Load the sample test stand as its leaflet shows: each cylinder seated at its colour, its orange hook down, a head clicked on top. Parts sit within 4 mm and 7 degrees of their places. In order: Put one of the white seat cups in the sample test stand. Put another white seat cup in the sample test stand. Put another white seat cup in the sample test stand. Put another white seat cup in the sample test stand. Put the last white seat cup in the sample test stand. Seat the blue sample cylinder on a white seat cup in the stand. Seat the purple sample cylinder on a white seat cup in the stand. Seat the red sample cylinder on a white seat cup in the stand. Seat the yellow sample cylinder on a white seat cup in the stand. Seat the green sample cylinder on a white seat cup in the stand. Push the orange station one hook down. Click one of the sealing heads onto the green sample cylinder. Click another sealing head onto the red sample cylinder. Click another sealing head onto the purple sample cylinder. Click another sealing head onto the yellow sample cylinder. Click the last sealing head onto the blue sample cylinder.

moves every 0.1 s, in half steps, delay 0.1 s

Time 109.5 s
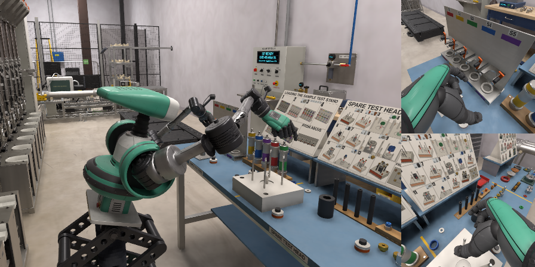C515 R582583555533587537574500433051t515501625i515592625m506543574r490540566l479539559e514560478 L523599664558582501500501400051t515498624i515408625m506456574r490460566l478461560e433617663

L563486403499508507500
L576486417499510507500
L591486434499512507500
L604490468499510507500
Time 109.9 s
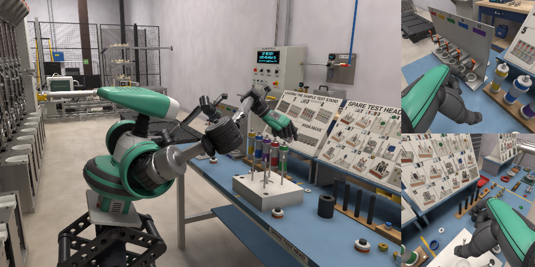C515 R582583555533587537574500433051t515501625i515592625m506543574r490540566l479539559e514560478 L539597648553585497493501400051t515498624i515408625m506456574r490460566l478461560e451612654

L607494497499510507500
L590498518500508504500
L565500521499506503500
L532500516
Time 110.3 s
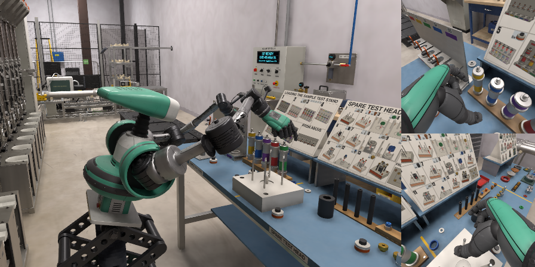C515 R582583555533587537574500433051t515501625i515592625m506543574r490540566l479539559e514560478 L555597650549587494488499401051t515498624i515408625m506456574r490460566l479461560e461606647

L510500508
L500500504
hold
hold
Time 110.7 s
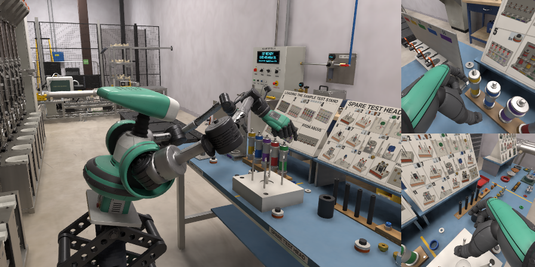C515 R582583555533587537574500433051t515501625i515592625m506543574r490540566l479539559e514560478 L556597651550587494488500401051t515498624i515408625m506456574r490460566l479461560e462605646

hold
hold
L499500503
hold
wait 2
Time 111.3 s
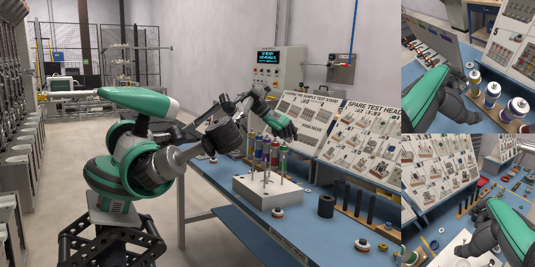C515 R582583555533587537574500433051t515501625i515592625m506543574r490540566l479539559e514560478 L556597651550587494488500401051t515498624i515408625m506456574r490460566l479461560e462606646

L525504502t500498500i500503500
L553510504t500495500i500505500e522480477
L575524505i500505500
L579534503t500496500i500505500
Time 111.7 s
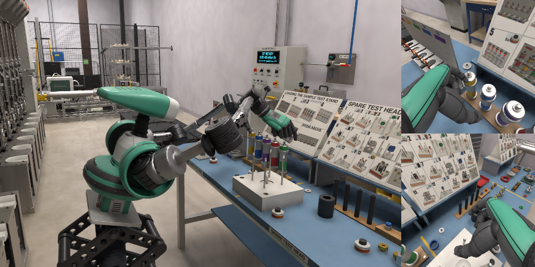C515 R582583555533587537574500433051t515501625i515592625m506543574r490540566l479539559e514560478 L564599652549587494488499401045t515495624i515413625m506456574r490460566l479461560e466602642

L562542500t500496500
L537538499t500499500i500501500
L515524500t500495500i500505500r500500499l500500499
Lt500499500i500501500r499500500l501500500
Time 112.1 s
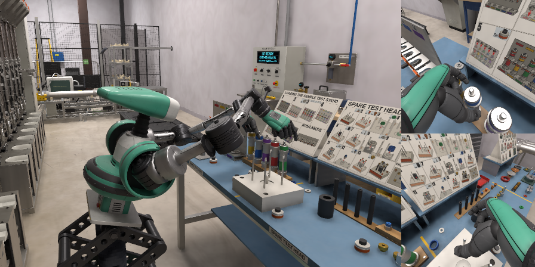C515 R582583555533587537574500433051t515501625i515592625m506543574r490540566l479539559e514560478 L573606653549587494488500401040t515492624i515417625m506456574r490460566l478461559e470603637

L500500500t500497500i500504500r499500500
Lt500499500i500498500r500500501
Lt500499500
Lt500496500i500505500
Lt500496500i500505500
Lt500496500i500505500
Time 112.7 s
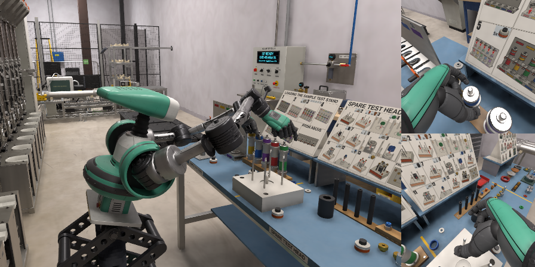C515 R582583555533587537574500433051t515501625i515592625m506543574r490540566l479539559e514560478 L573607653550587494488500401033t515487624i515422625m506456574r490460566l479461560e470603637

Lt500496500i500505500
Lt500496500
Lt500496500i500505500
Lt500496500i500505500
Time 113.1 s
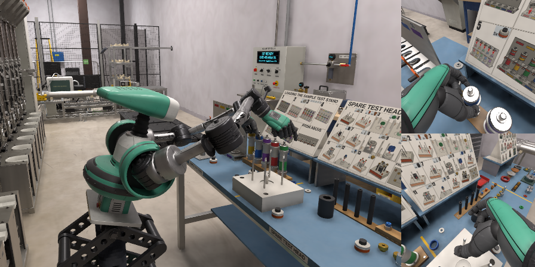C515 R582583555533587537574500433051t515501625i515592625m506543574r490540566l479539559e514560478 L573607653550587494488500401026t515483625i516426625m506456574r490460566l479461560e470603637

Lt500496500i500505500
Lt500496500i500505500
Li500503499r500500499
Lt501490498i501510498m500500498r500500498l500500498
Lt501483496i502517495m500500497r500500497l500500497
Lt501481495i502518495m500500497r500500497
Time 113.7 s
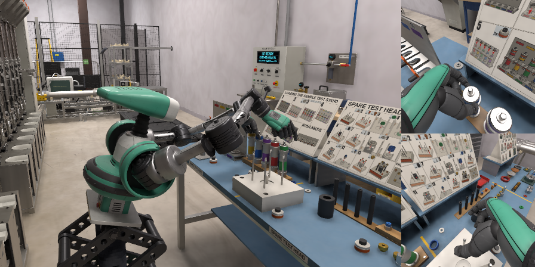C515 R582583555533587537574500433051t515501625i515592625m506543574r490540566l479539559e514560478 L573607653550587494488500401020t515479624i516430625m506456572r490460565l479461558e470603637

Lt501481495i502519494m500500497r500500497l501499497
Li502519495m500500497r500500497
Lm500500497r500500497l501499498
L499484498m500500497r500500497l500500498
L499460498
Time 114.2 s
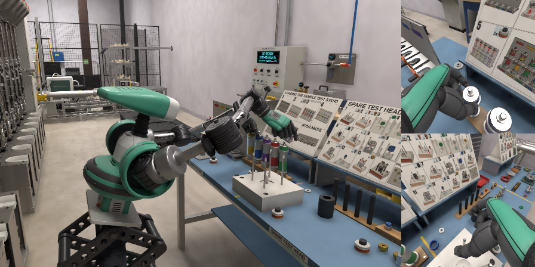C515 R582583555533587537574500433051t515501625i515592625m506543574r490540566l479539559e514560478 L573606653549587494488500401020t514478624i515431625m506456567r490460560l479460554e470602637

L491434495m500500497r500499497l500500498
L475416489500498500500
L451412481500496500500m500500497l500499498
L429412471502492499500e485474520
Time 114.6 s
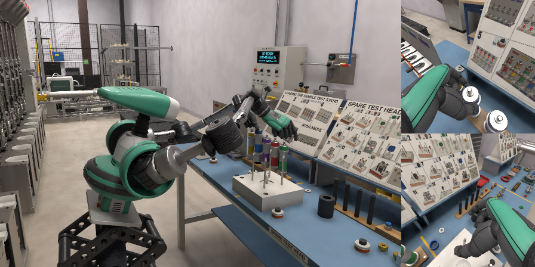C515 R583583555533587537574500433051t515501625i515592625m506543574r490540566l479539559e514560478 L571594652550587494489500401020t514478624i515430625m506456565r490459557l479460552e470596636

L412422477500490500500t503481496m500499498r500499499l500499499e477484531
L401430490500490500500e473488537
L396446517501490502500e464496545
L396462541501490502500r499499499l500499500e438482566
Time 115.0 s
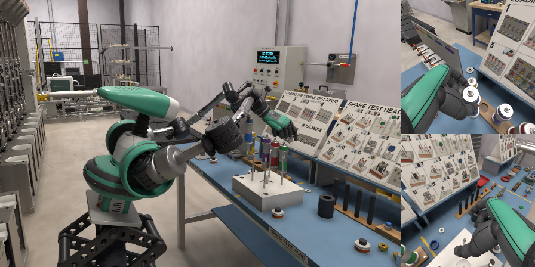C515 R582583555533587537575500433051t515501625i515592625m506543574r490540566l479539559e514560478 L553579648551586498496500400020t515478624i515431625m506455562r490458556l478459551e465594644

L399478562499490503500e415472579
L401490576498490501500e405476577
L405496581498490501500e408492564
L408498582501492502500e411498554
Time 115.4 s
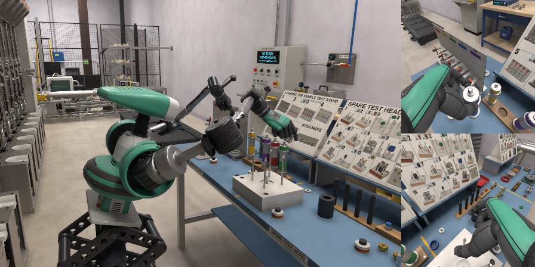C515 R582582556533587537575500433051t515501625i515592625m506543574r490540566l479539559e514560478 L532576663551586502504500400020t515478624i515431625m506455562r490458556l478458551e447590658

L409498579501492502500e407494547
L409496579500490500500e396484541
L408494582500490500500e402490532
L409498584498490501500e412500523
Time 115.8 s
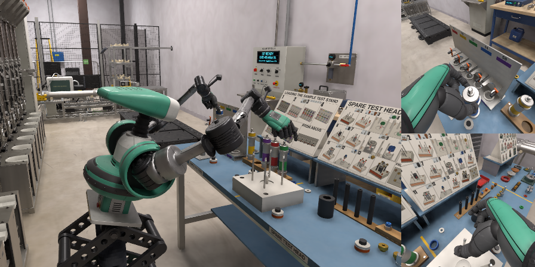C515 R582583555533587537575500433051t515501625i515592625m506543574r490540566l479539559e514560478 L513576679550586506510501401020t515478624i515431625m506455562r490458556l478458551e428589666

L431514585498490501500
L466534588500488500500
L508556580501486502500t501481495r500499500
L546566562501488502500
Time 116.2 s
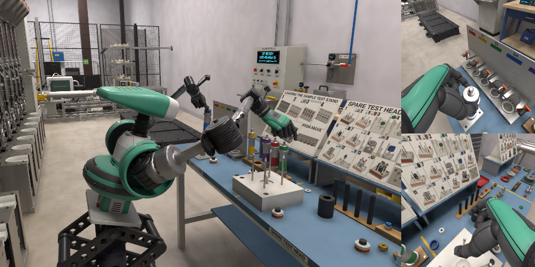C515 R582583555533587537575500433051t515501625i515592625m506543574r490540566l479539559e514560478 L505582697549586509518500402020t515478624i515431625m506455562r490458556l478458551e417592669

L567562540500490500500
L560550525
L539530513502496499500
L517512503
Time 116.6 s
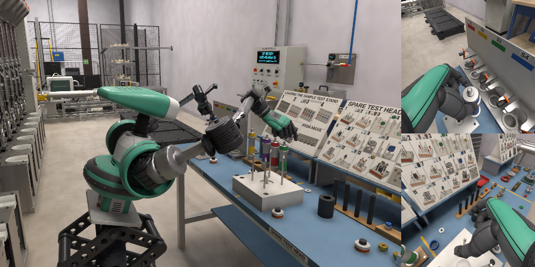C515 R583583555533587537574500433051t515501625i515592625m506543574r490540566l479539559e514560478 L515593703548587511522500402020t514478624i515430625m506455562r490457556l478458551e425595668

hold
hold
hold
hold
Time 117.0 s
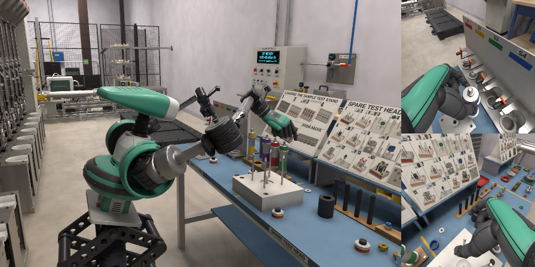C515 R582583555533587537574500433051t515501625i515592625m506543574r490540566l479539559e514560478 L517594703549587512523500403020t514478624i515430625m506455562r490457556l478458551e425595667

hold
hold
L498494496
hold
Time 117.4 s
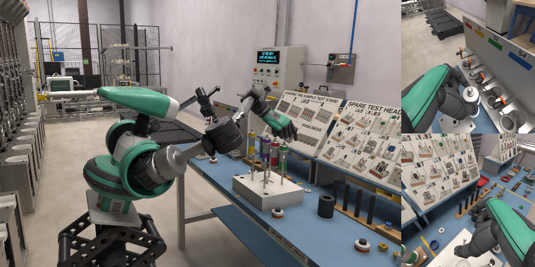C515 R582583555533587537574500433051t515501625i515592625m506543574r490540566l479539559e514560478 L517594703549587512523500403020t514478624i515430625m506455562r490457556l478458551e425595667

hold
hold
L518496510499500498500
L539496517500500496500e532490492
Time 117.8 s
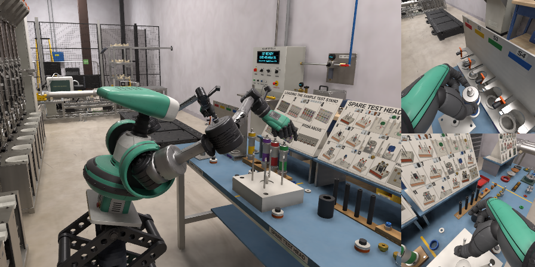C515 R582583555533587537574500433051t515501625i515592625m506543574r490540566l479539559e514560478 L517594703549587512523500403020t514478624i515430625m506455562r490457556l478458551e426595667

L556498525e544488486
L564500528502498495500e553488482
L566498529502498495500
L563498526502500495500
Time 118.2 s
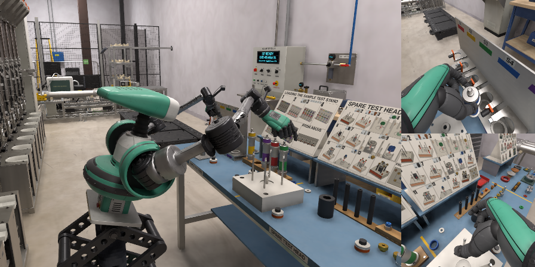C515 R583583555533587537574500433051t515501625i515592625m506543574r490540566l479539559e514560478 L528594709551585512523500403020t514478624i515430625m506455562r490457556l478458551e437593664

L549498521
L536504516503500497500
L519510509
L508518503t504482496
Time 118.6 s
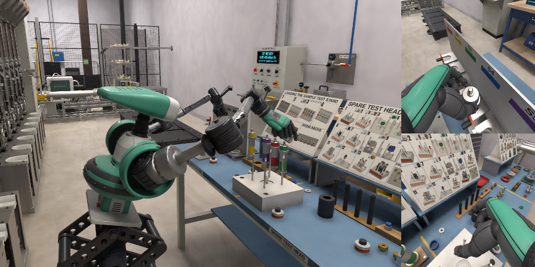C515 R583583555533587537574500433051t515501625i515592625m506543574r490540566l479539559e514560478 L538595713552584512523500403020t514478624i515430625m506455562r490457556l478458551e444592660

L500524500
L497528499
L497530499
L497528499
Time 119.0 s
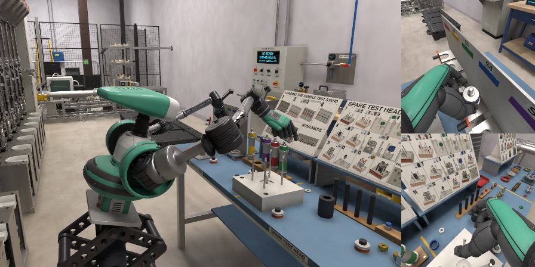C515 R582583556533587537575500433051t515501625i515592625m506543574r490540566l479539559e514560478 L538600713553584513523501403020t515478624i515431625m506455562r490457556l478458551e443595661

L497518497
hold
hold
hold
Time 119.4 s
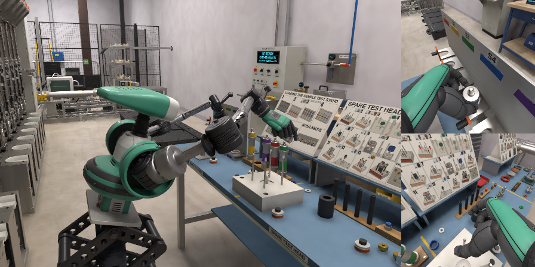C515 R582583555533587537575500433051t515501625i515592625m506543574r490540566l479539559e514560478 L538603713553584513523501403020t515478624i515431625m506455562r490457556l478458551e441596662

hold
L500504500t500490498i501510498
Lt500501500i500501500
Li500499500
Lt500502500i500499500
Lt500502500i500498500
L500496500t500503500i500498500
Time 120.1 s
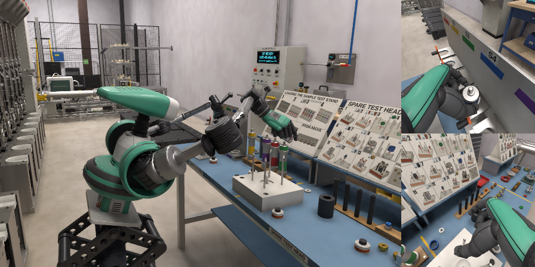C515 R582583555533587537574500433051t515501625i515592625m506543574r490540566l479539559e514560478 L538604713553584513523501403024t516481624i515428626m506455562r490457556l478458551e441597662

L489476496t499508500i500491500m500501504r500502503l501502502
L475454489t499512500i500489500m500501506r500503504l500501503
L451440479t499507500i500492500m500500507r500502506l501502505e464482517
L436438466m500500506l500501504e446484521
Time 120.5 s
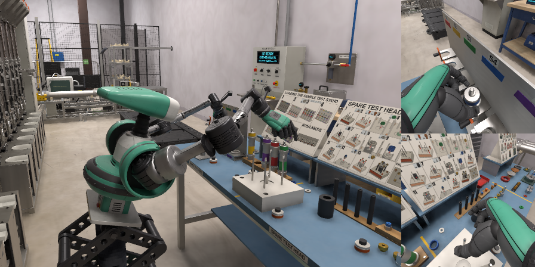C515 R582583555533587537574500433051t515501625i515592625m506543574r490540566l479539559e514560478 L535598712553584513523501403037t515490625i515418626m506456567r490460559l478459553e438595663

L454444444500504500500t500499500m500500506
L490452425499510503500r500500502l500500502
L526470409499512503500r500500502
L547486401499514503500r500500502l501500502
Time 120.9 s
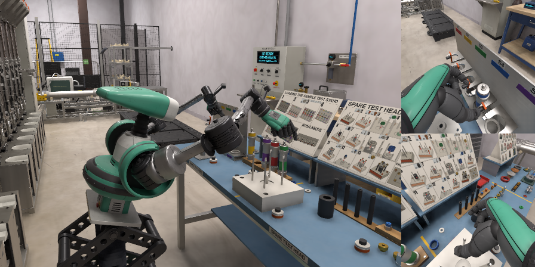C515 R582582555533587537574500433051t515501625i515592625m506543574r490540566l479539559e514560478 L528588700553584511519501402038t515490624i515417626m506456574r490460563l478460557e436592664

L557498399499514503500r500500502
L556498402499514503500e550490475
L555498400499514503500l500501501e549488473
L555498400499514503500e549488469
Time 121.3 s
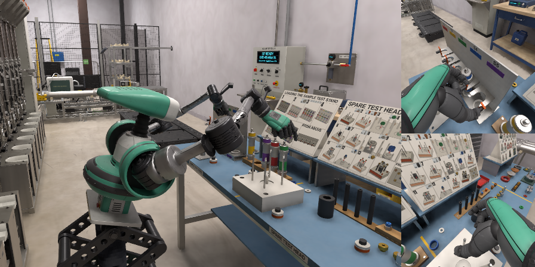C515 R582583555533587537574500433051t515501625i515592625m506543574r490540566l479539559e514560478 L540587680553585506510501401038t515490624i515417626m506456574r490460566l479460559e445591659

L555500400499514503500e554492464
L556500402499514503500e552490461
L553508401499514503500e551496459
L554514402501514502500e549498458
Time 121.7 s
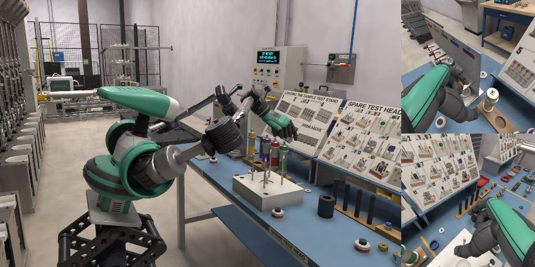C515 R582583555533587537574500433051t515501625i515592625m506543574r490540566l479539559e514560478 L552588657551586500500500400038t515490624i515417626m506456574r490460566l478461560e456589652

L551526406500514500500e543504460
L548536414498512501500
L537536432498510501500
L527534453501508502500
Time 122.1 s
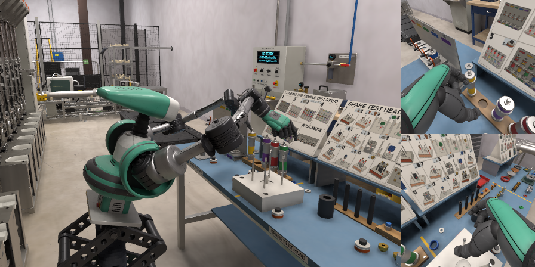C515 R582583555533587537574500433051t515501625i515592625m506543574r490540566l479539559e514560478 L561593641550586496492500400038t515490624i515417626m506456574r490460566l478461560e464591644

L513520476
hold
hold
hold
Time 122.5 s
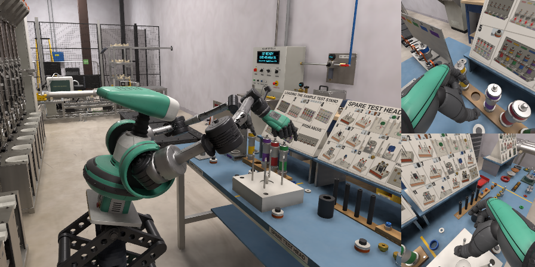C515 R582583555533587537575500433051t515501625i515592625m506543574r490540566l479539559e514560478 L564597637550587495489501401038t515490624i515417626m506456574r490460566l478461560e465592643

L524504500
L550510499
L572524498
L573534497499500498500
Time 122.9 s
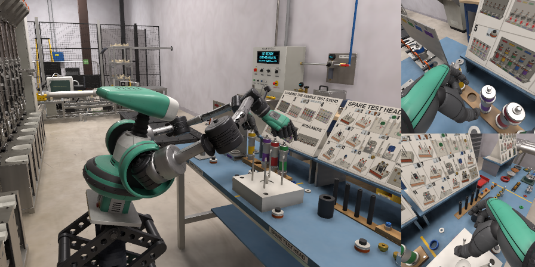C515 R582583555533587537574500433051t515501625i515592625m506543574r490540566l479539559e514560478 L572599637549587495489500401038t515490624i515417626m506456574r490460566l478461560e470591636

L556540498
L535538499
L513524500
hold
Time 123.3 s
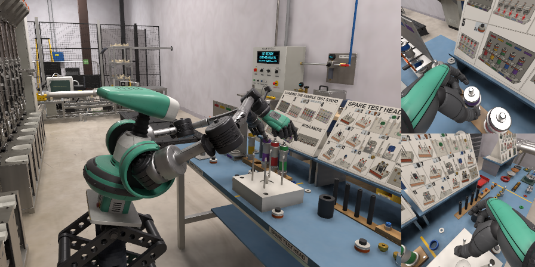C515 R582583555533587537574500433051t515501625i515592625m506543574r490540566l479539559e514560478 L581606637550586494489500401038t515490624i515417626m506456574r490460566l478461560e474592630

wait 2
L500500500
Lt500496500i500504500
hold
Lt500496500i500504500
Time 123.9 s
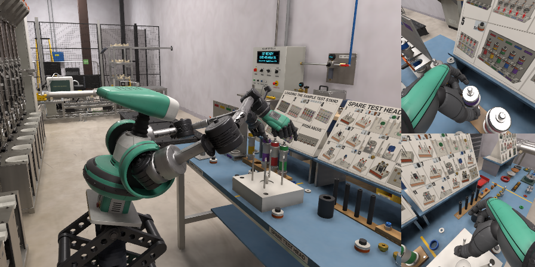C515 R582583555533587537574500433051t515501625i515592625m506543574r490540566l479539559e514560478 L581607637550586495489500401034t515487625i515420626m506456574r490460566l478461560e474592630

Lt500496500i500505500
Lt500496500i500505500
Lt500496500i500506500
Lt500496500i500506500
